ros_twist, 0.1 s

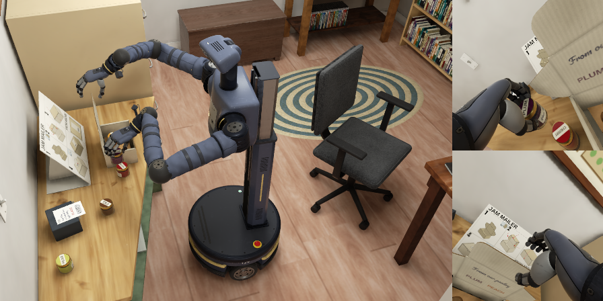R 632 -163 339, 30 3 -95, 95 7 30, 64, tips 15 7 124, 21 86 125, 4 86 125, -13 86 121, -28 89 109. L 560 41 174, 33 11 -94, -89 -28 -35, 50, tips 15 -14 124, 21 -77 125, 4 -80 125, -13 -74 121, -27 -75 109. Base. Camera 412 1488 1513, -17 -70 -69, -98 22 1

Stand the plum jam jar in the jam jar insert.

right_twist: {linear: {x: 0.000, y: 0.000, z: 0.000}, angular: {x: 0.00, y: 0.00, z: 0.00}}
right_gripper: {position: 0.064}
right_thumb: {thumb_x: 0.000, thumb_y: 0.000, thumb_z: 0.000}
right_index: {index_x: 0.000, index_y: 0.000, index_z: 0.000}
right_middle: {middle_x: 0.000, middle_y: 0.000, middle_z: 0.000}
right_ring: {ring_x: 0.000, ring_y: 0.000, ring_z: 0.000}
right_little: {little_x: 0.000, little_y: 0.000, little_z: 0.000}
left_twist: {linear: {x: -0.035, y: -0.262, z: -0.004}, angular: {x: 0.01, y: -0.02, z: -0.12}}
left_gripper: {position: 0.035}
left_thumb: {thumb_x: 0.000, thumb_y: 0.000, thumb_z: 0.000}
left_index: {index_x: 0.000, index_y: 0.000, index_z: 0.000}
left_middle: {middle_x: 0.000, middle_y: 0.000, middle_z: 0.000}
left_ring: {ring_x: 0.000, ring_y: 0.000, ring_z: 0.000}
left_little: {little_x: 0.000, little_y: 0.000, little_z: 0.000}
cmd_vel: {linear: {x: 0.000, y: 0.000}, angular: {z: 0.00}}
